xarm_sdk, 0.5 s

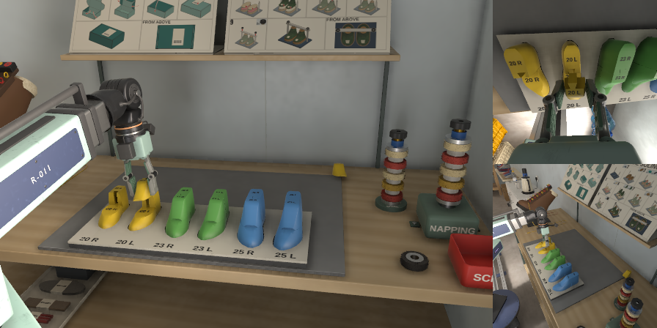R 497 224 103, 6 -9 -99, 59 -80 11, 38. Base. Camera 38 -641 532, 63 68 -37, 73 -68 -2
arm.set_servo_cartesian([496.8, 223.8, 102.7, 173.4, 0.2, 36.7])
arm.set_gripper_position(334)
base.move(0.0, 0.0, 0.0)

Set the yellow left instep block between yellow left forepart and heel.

arm.set_servo_cartesian([498.4, 228.3, 92.7, 173.3, 0.2, 36.6])
arm.set_gripper_position(230)
